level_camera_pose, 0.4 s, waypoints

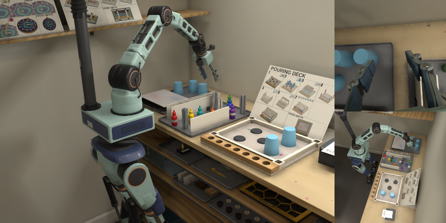R 229 635 2125, 31 87 37, 76 1 -65, 70. Base. Camera 1647, -1 37 93, 100 4 0
R557659781531587537576501435070 B500500500

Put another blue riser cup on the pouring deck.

R548664803531586540578501438070
